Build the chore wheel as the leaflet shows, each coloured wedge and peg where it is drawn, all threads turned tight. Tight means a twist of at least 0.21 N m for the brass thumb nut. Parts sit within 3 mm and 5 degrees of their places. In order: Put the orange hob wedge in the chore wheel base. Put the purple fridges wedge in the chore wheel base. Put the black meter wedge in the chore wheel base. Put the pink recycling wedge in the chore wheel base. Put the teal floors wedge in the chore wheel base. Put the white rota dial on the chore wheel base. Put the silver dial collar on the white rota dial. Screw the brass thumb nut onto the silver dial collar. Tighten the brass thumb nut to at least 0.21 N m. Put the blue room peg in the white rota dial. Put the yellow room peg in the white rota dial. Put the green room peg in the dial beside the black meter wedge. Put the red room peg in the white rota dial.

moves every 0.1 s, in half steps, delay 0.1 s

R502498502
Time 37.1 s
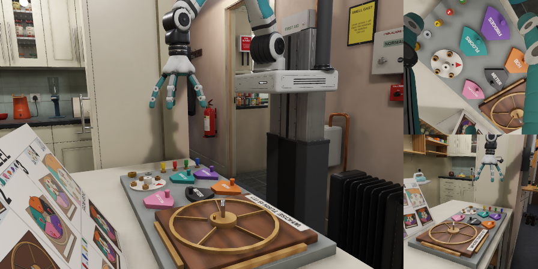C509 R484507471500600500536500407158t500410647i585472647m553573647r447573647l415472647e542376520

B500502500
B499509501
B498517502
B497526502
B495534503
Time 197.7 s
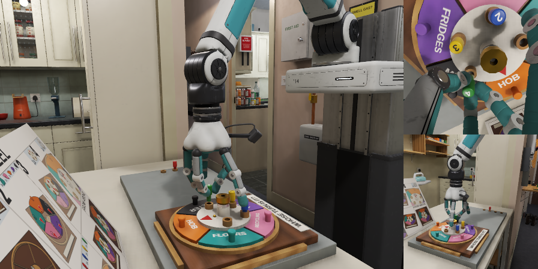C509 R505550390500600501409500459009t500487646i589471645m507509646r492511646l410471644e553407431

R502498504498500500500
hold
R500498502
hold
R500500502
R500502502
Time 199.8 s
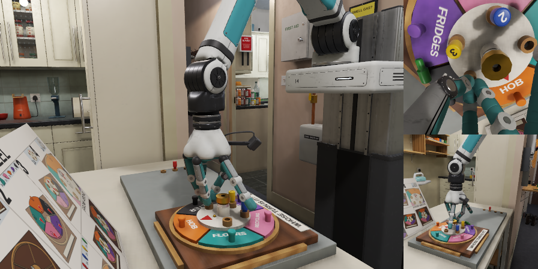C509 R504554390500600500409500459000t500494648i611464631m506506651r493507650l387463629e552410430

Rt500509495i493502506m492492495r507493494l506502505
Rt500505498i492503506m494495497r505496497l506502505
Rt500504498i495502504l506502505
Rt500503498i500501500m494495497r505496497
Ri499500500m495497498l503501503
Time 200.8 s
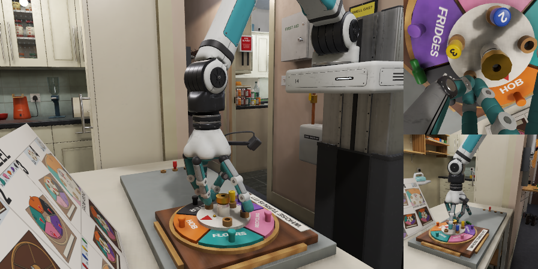C509 R504554390500600500409500459000t500495647i604466636m506505651r493506649l397466637e552410430

R500482506500486500500t500494500i501499499m500503500r499503499l498499498
R502470510500470500500t500480501i506498495m509516500r491515499l493498495
R500468516500444500500t500473500i509497492m513522498r488520499l491497492
R498474522500422500500i508498493m510517496r488519499
R498482524500414500500t500487499m510514497
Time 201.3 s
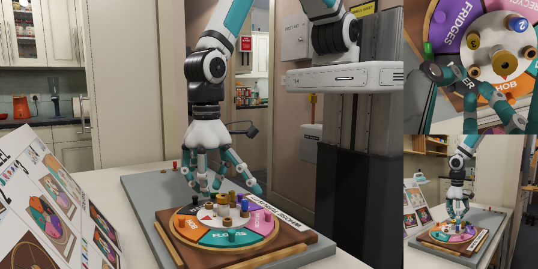C509 R504548392500600500427500432032t500474647i609464632m513518649r486519647l390464632e553406432

R500488524500412500500
R500492524500410500500m504505500
R500494526500410500500m501501500
R498496526500410500500t500501500
R498498524500410500500
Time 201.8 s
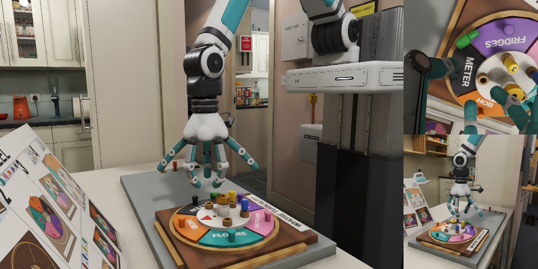C509 R504546399500600500503500400053t500465646i613464629m520528647r480527647l388464629e553402436

R498498524500410502500
R500500524500412502500
R500502524500412500500
R500506526500410500500
R498512524500412500500
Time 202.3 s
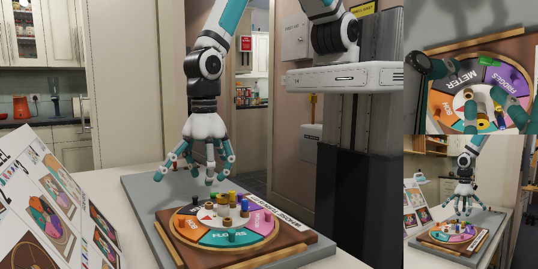C509 R503547405500600500578500437052t500466646i613464629m520527647r480527647l388464629e552401438

R498516522500420500500
R500520516500442500500
R502522512500466500500
R502514506500484500500
hold
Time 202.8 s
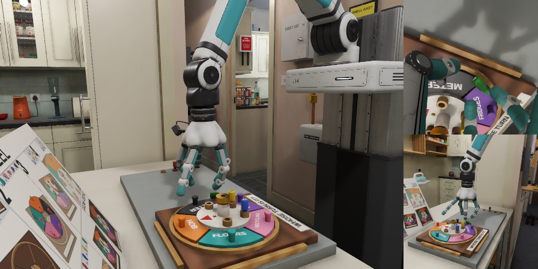C509 R503552409500600500599500488052t500466646i613464629m520527647r480527647l388464629e550404439

R500496502
hold
R500500502
R500506500500498500500
R502512500500496500500
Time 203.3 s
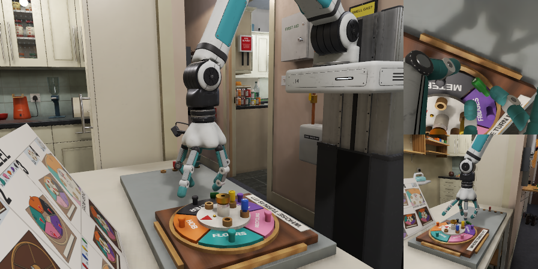C509 R503553409500600500599500489052t500466646i613464629m520527647r480527647l388464629e549404439

R502520502
R502524502
R502522502
R502516502
R500512504
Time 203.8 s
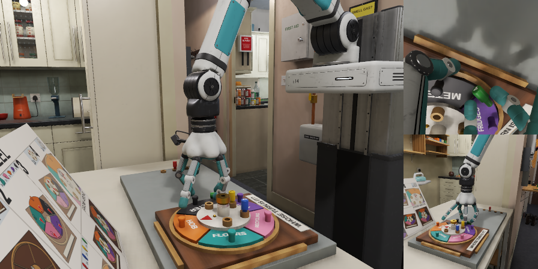C509 R503559408501600500600500490052t500466646i613464629m520527647r480527647l388464629e547408437

R500506502
hold
R500502504500498502500
R500502504
Rr499501501
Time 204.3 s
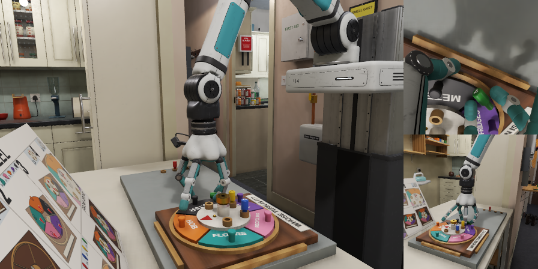C509 R503560408500600500600500491052t500466646i613464629m520527647r480527646l388464629e546409437

Rm499499500r500500501
Rt500504501m497496500r502497501
Rt500507500m495493499r504494500
Rt500510500m493491500r506492500
Rt500511500m493491500r507490500
Rt500505500m497496500r506491500
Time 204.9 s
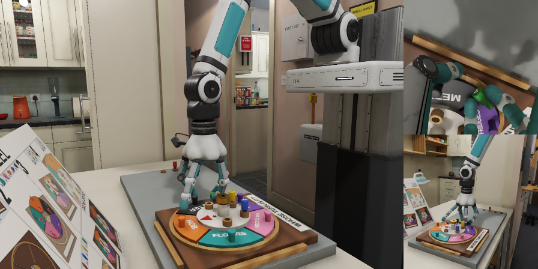C509 R503560408500600500600500491036t500474647i613464629m515520647r484522646l388464629e547409437

Rt500505500m499499500r499501501
Rt500502498i499500501m497498498r501499499l500500501
Rt500505497i496501503m495495497r502497498l503501503
Rt500508495i494502505m493492495r505494496l506502505
Ri494502505l506502505
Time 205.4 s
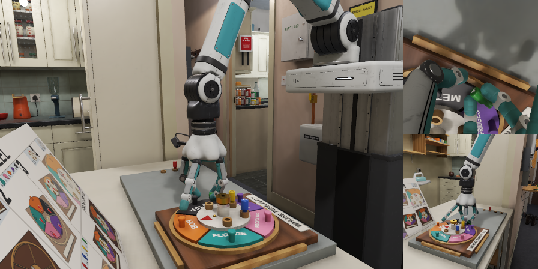C509 R503560408500600500600500491025t500482645i611464631m513515646r485519646l389464630e546409437

Rt500505498i494502505m494495497r506494497l506502505
Ri494502505l506502505
Ri494502504m494498498l506502505
Rt500501500i494502504m494498498r506497498l506502504
Rt500501500i493502504r506497498l506502504
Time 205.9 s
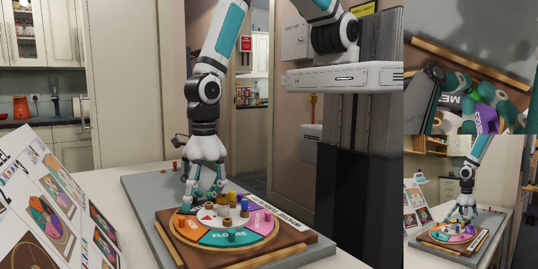C509 R503560408500600500600500491016t500488642i602467638m512510644r486514644l398467638e546409437

Rt500502500i493502504l507502504
Ri494502504m493498498r506497498l507502504
Ri495501503l507502504
Ri495501503l506502503
Rt500491505i514495491m500507503r503502503l486496491
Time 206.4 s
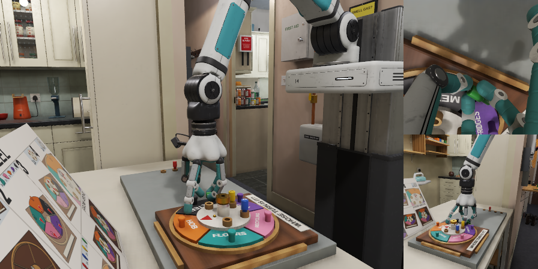C509 R503560408500600500600500491013t500490642i593470643m512509644r486513644l407470643e546409437

Ri516495489m501508503
Ri516495488m500509503r504503503
Ri510497492m497506501r504504502l491497492
Rm496505500l493497494
Rm495503499r504505501
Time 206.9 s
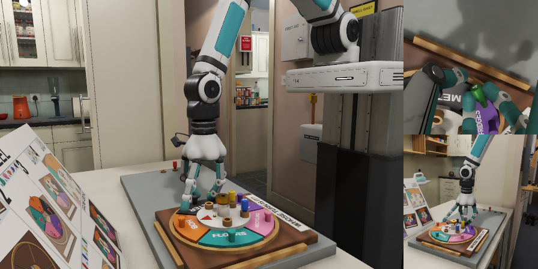C509 R503559408500600500600500491024t500482647i611464631m515517648r488513647l392465633e547409437

Rm494501499
Rm493499499r504505501
R502498504m493498498r504505501
R502490504m493497498
R502476502m492496497r505505501
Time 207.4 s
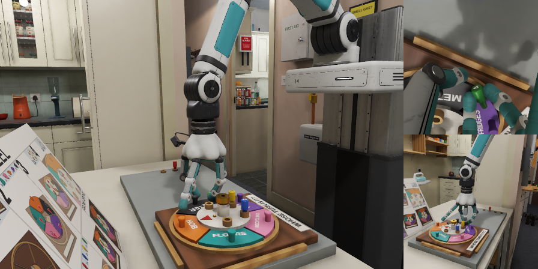C509 R503559408500600500600500491026t500481647i613463629m514520649r487516648l387463629e547409437

R502462502m492495496r506503499
R502456504m492495496r507501498
R500458502m492495496r507499497
R500472502r508498497
R502488502m492496497r509497497
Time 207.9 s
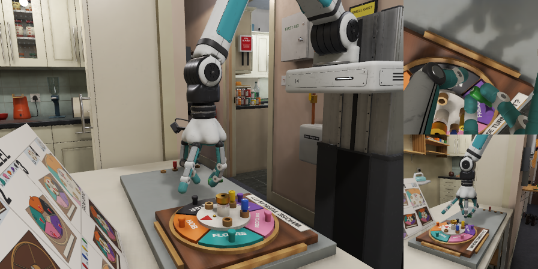C509 R503549408499600500600501491026t500481647i613463629m512516647r486519649l387463629e550403440

Rm492497497r509496496
hold
Rr510495495
Rm491499497r510495495
hold
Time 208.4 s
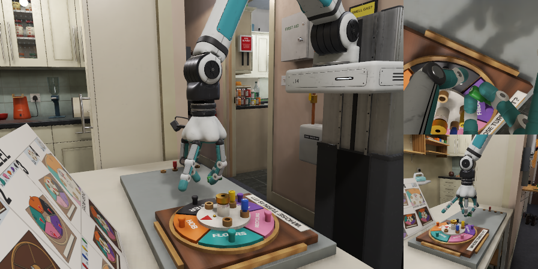C509 R503549408500600500600500491024t500481647i613463629m513514646r487518648l387463629e551402440

Rm490500497r511495495
Rm490501498r511495495
hold
R500498512500504500500r512494495
R500496530500510504500m489501497
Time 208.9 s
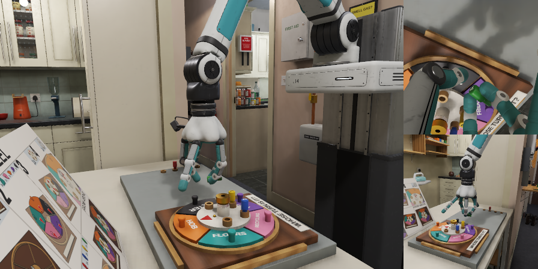C509 R503549409500600500600500491023t500481647i613463629m513514647r487516647l387463629e551402440

R498496546500516508500r512495495
R498496552502518508500
R498496558502522510500m487500496r512497495
R498496566502524510500
R498498576504526512500r512498496
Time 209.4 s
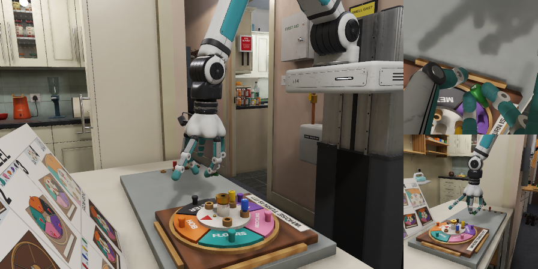C509 R502548422493600502596508474023t500481647i613463629m513517648r488513646l387463629e551398445

R498496584506530514500m486498495r512499496
R500496590506534514500
R500496594508536514500m486497494r512500496
R500496596510536514500m485497494
R500496596510536514500r513501497
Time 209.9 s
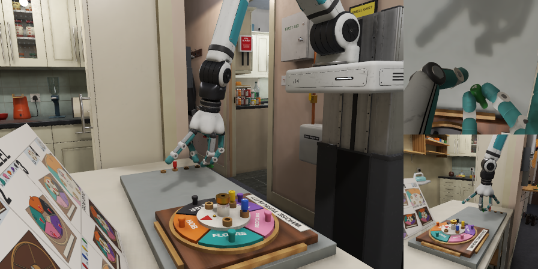C509 R501548446482598511582521447023t500481647i613463629m513517648r488513646l387463629e551394454

R500496598512538514500m485496494
R500496606514542512500
R501496614518546512500m485495493r514501496
R501496618520548512500m484495493
R499496614520548512500
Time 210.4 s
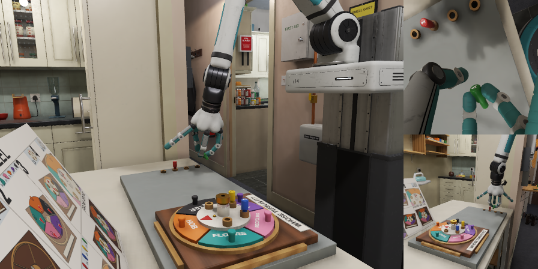C509 R501547475479593531553537424023t500481647i613463629m513517647r488514647l387463629e549393463

R496502594532534516500m484495493
R488508570550514522500m484494492r515502495
R482512548558502526500m483494492
R482512538558500526500
R484512534552500522500m483494492
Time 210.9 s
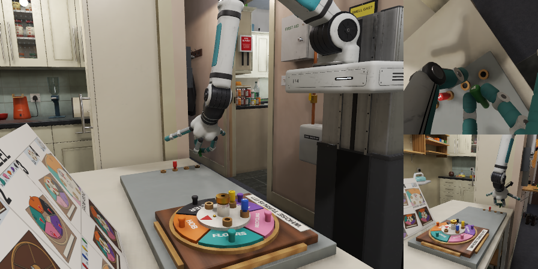C509 R497548497472569566527572436023t500481647i613463629m512516647r487515647l387463629e540404463

R488514532546498520500m483494492r516501495
R492518526536498516500
R494522518526500512500r517500495
R496528512516500506500
R500534506r518499494
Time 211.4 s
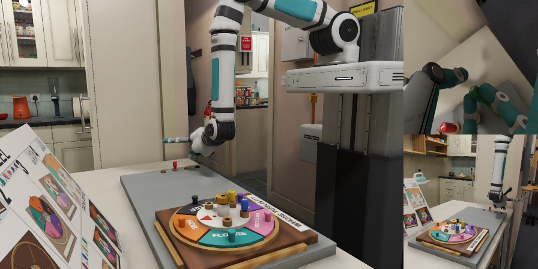C509 R494553504464539585515592464024t500481647i613463629m511515646r487517647l387463629e530426455

R502526502r519498493
Rr519497493
Rm484498494r519495492
hold
R502500502m487505498r518490491
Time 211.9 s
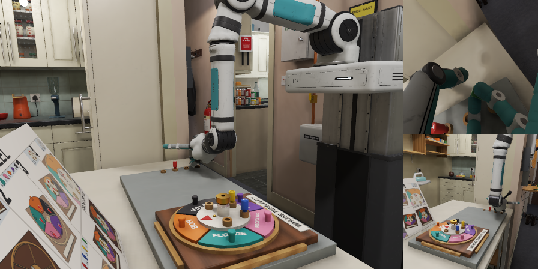C509 R494557505463538585515593465020t500481647i613463629m508507642r491524649l387463629e528432455

Rm488508500r517488490
Rm498508503r505490495
Rm507509506r492493500
Rm511508507r490494501
Rm510509507r491495501
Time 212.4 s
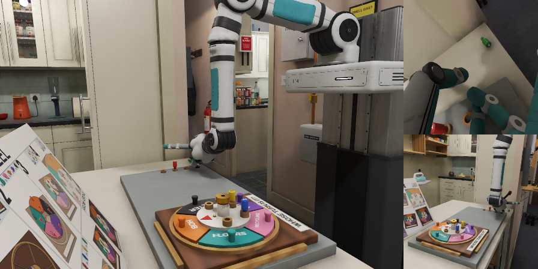C509 R494557505463538585515593465015t500482647i613463629m500508640r496520646l387463629e528432455

Rm508506504
Rr498499500
hold
hold
hold
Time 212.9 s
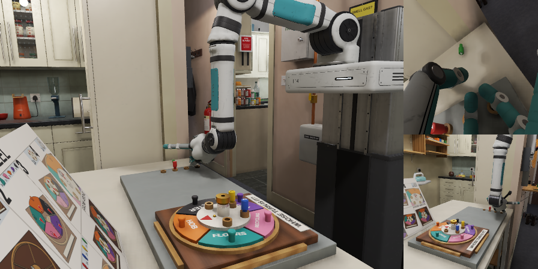C509 R494557505463538585515593465022t500481647i613463629m511515646r489516647l387463629e528432455

hold
hold
hold
hold
hold
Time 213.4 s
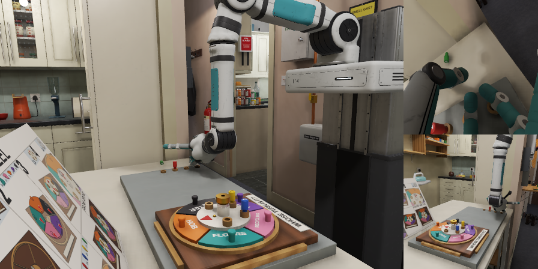C509 R494557505463538585515593465022t500481647i613463629m511515646r489516647l387463629e528432455

hold
hold
hold
hold
hold
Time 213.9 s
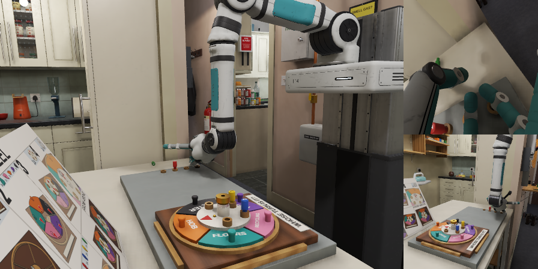C509 R494557505463538585515593465022t500481647i613463629m511515646r489516647l387463629e528432455

hold
hold
hold
hold
hold
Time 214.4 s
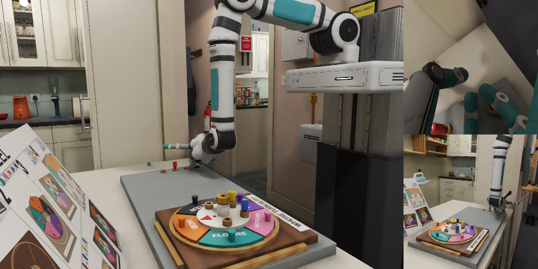C509 R494557505463538585515593465022t500481647i613463629m511515646r489516647l387463629e528432455

hold
hold
hold
R500484502488506496500t500496500m502502500r498502500
R500468502476512490500t500493500m504505500r496505500
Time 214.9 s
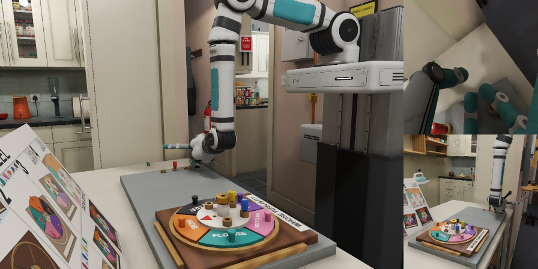C509 R494557505464539585516592464022t500481647i613463629m511516646r489516647l387463629e528432455

R498458502468514490500t500490500m506508500r494508500
R500458504464516490500t500489499m507509500r493509500
R498458506464520488500t500491499m506508500r494508500
R492462508464526490500t500494500
R480476512466540494500
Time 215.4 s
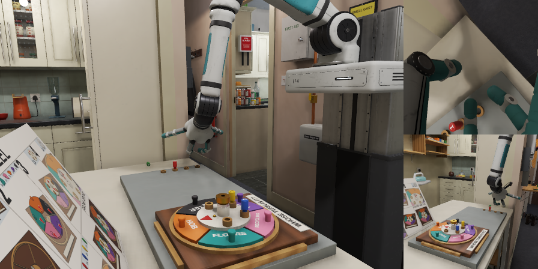C509 R494547505482566573516575435048t500468646i613463629m519525646r481525646l387463629e535410464

R468492518472554498500
R460500522474564500500
R458502524472572504500
R458502526470578510500
R456502528470580514500
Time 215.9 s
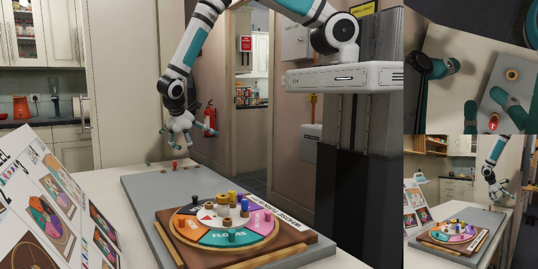C509 R484546509517584551471554421052t500466647i613463629m520527646r480527646l387463629e534410477

R454502530472584520500
R452502532474590526500
R452502532478592530500
R452502530482592534500
R454502528490590536500
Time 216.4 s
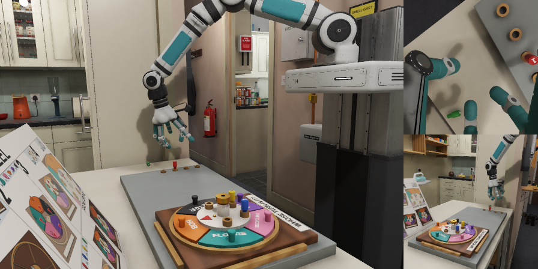C509 R471548517521597509410523464052t500466647i613463629m520527646r480527646l387463629e531418494

R456502526496590534500
R458508524502588526500
R458516522504586516500
R458522518502582508500
R460522516500578502500
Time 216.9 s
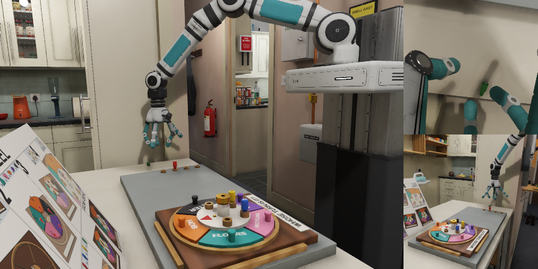C509 R457551523500600500411500545052t500466647i613463629m520527646r480527646l387463629e532421501

R464520516500572500500
R468518516500564502500
R472516514500558502500
R476514510500550500500
R482520506502536500500
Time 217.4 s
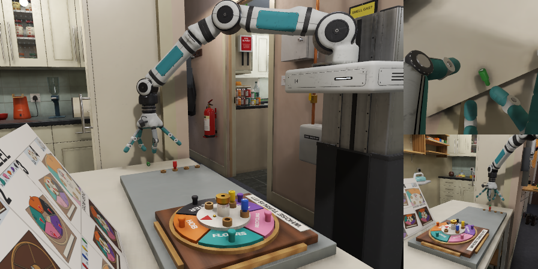C509 R447556528500600499455501589052t500466647i613463629m520527646r480527646l387463629e528434503

R490528504502522502500
R498536502500510502500
R500536500
R502522500
hold
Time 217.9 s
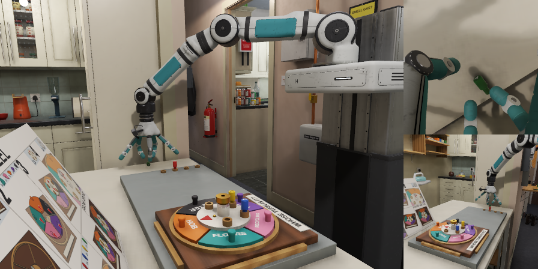C509 R445565528500600500469500595052t500466647i613463629m520527646r480527646l387463629e526445504

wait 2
R502498498
hold
R502498496
hold
R504496496
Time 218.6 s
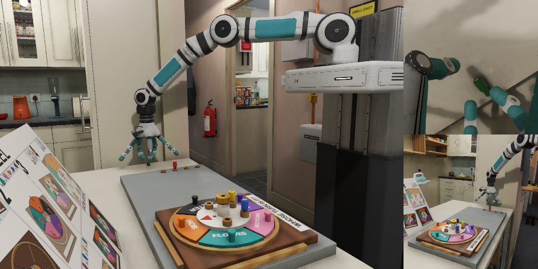C509 R445566528500600500469500595052t500466647i613463629m520527646r480527646l387463629e526446504

hold
hold
hold
R500508502500502500500
R498518502500506500500
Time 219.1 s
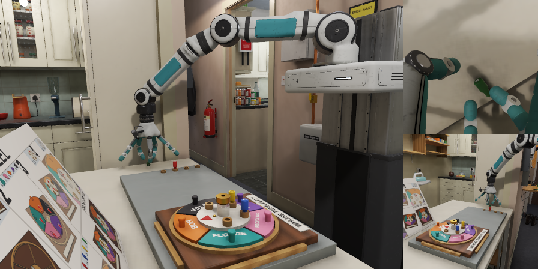C509 R445566528500600500469500595052t500466647i613463629m520527646r480527646l387463629e526445504

R500522502
R502522500
R502520500
R502516498
R500508498
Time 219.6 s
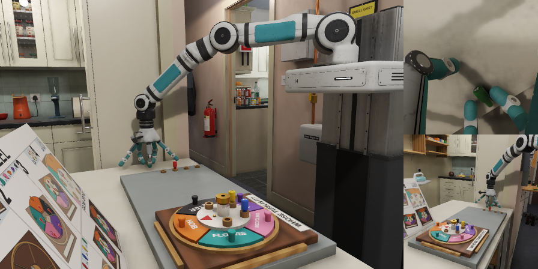C509 R444572528500600500471500596052t500466647i613463629m520527646r480527646l387463629e525452504

R502506498
hold
hold
Rm497497501r503497501
hold
Rm498497501
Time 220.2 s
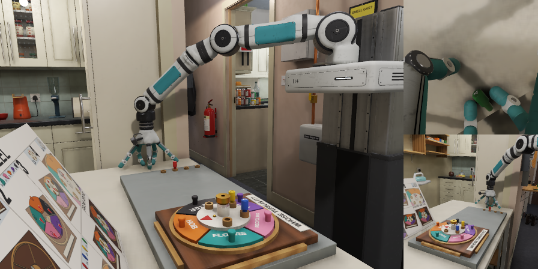C509 R444573528500600500471500596051t500466647i613463629m520527646r480527646l387463629e525454504

Rm499499501r501500501
Rm501500501r500501501
R506504498r499502501
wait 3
R506502498
R506500498
Rr499501501
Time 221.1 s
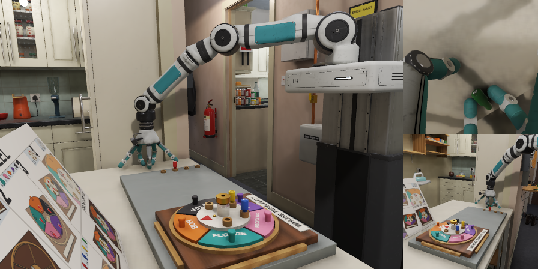C509 R444573529500600500471499596048t500466647i613463629m518525647r482525647l387463629e525453504

Rr501499500
hold
Rr502498500
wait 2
R504500498r501499501
Rr501499501
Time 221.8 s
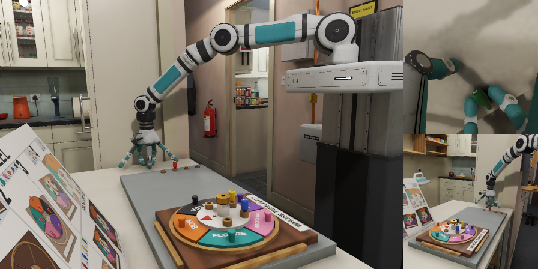C509 R444573529500600500471500596047t500466647i613463629m519525648r484523647l387463629e525453504

R504498498
Rr502498500
hold
hold
Rm496496500r504494498
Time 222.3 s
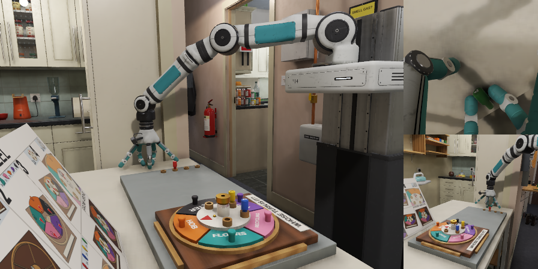C509 R444573528500600500471500596045t500466647i613463629m519525648r485521648l387463629e525453504

Rm496497501r503493498
Rr503494498
Rr501497499
Rr501500500
hold
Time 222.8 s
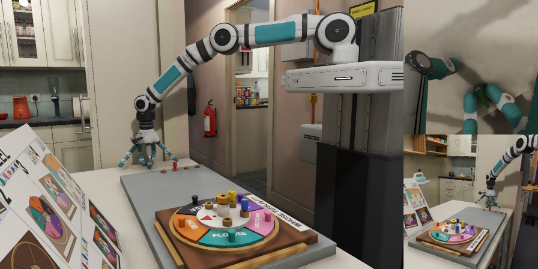C509 R444572528500600500471500596038t500466647i613463629m516523649r488515646l387463629e525453504

Rr500501501
Rr500501501
Rr500502501
Rr500503500
hold
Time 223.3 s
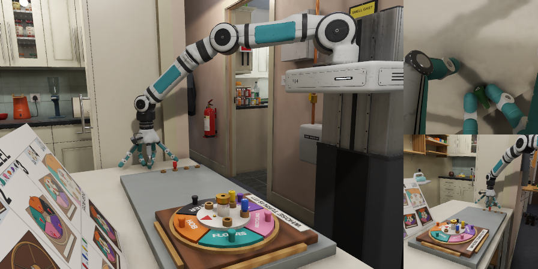C509 R444572528500600500471500596039t500466647i613463629m516523649r488516647l387463629e525453504

Rr501502499
hold
Rr501499499
Rr501497499
Rr501495499
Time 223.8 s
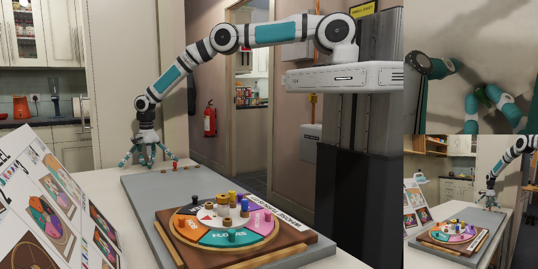C509 R444572528500600500471500596040t500466647i613463629m516523649r488518646l387463629e525453504

R504498498r501495500
R504494498r501497501
R504490500r500501501
R502486500r500503500
R502486500
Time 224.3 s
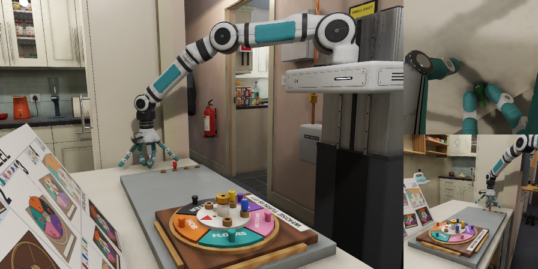C509 R444571528500600500471500596037t500466647i613463629m516522649r489514647l387463629e525452504

R502486498
R502488498
R502492500
hold
hold
hold
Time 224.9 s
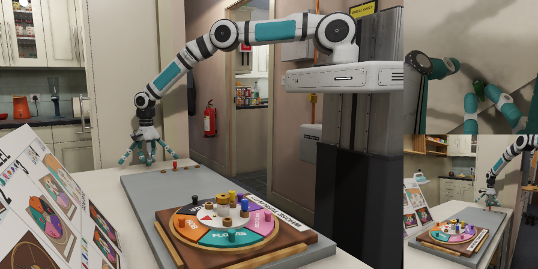C509 R444569529500600500471500596038t500466647i613463629m515522649r488516646l387463629e525450504

Rm503503500r497503500
hold
Rm503503499r497504499
Rm503503499r498504499
Rm503503499r497504500
Rm501502499r496505501
R502496498m500500499r496505501
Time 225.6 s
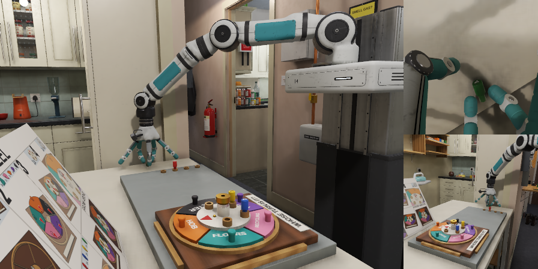C509 R444569528500600500471500596046t500466647i613463629m519526648r485521645l387463629e525450504

hold
hold
hold
R500498498500514500500
R498498496500528500500
